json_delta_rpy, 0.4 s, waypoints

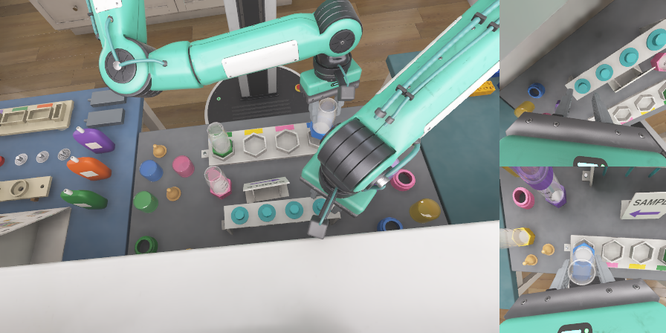R 448 136 128, 17 4 -99, 21 -98 0, 46. L 657 93 142, 1 -1 -100, -71 -71 0, 38. Base. Camera 792 -22 672, -39 -5 -92, 9 99 -9

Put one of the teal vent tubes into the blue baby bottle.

{"right": {"position": {"x": 3.4, "y": 0.9, "z": -26.5}, "grip": 0.38}, "left": {"position": {"x": 0.1, "y": 0.3, "z": -31.0}, "rotation": {"roll": 0.1, "pitch": 0.0, "yaw": 0.0}}, "base": {"forward": -0.2, "left": 0.0, "turn_left": 0.0}}
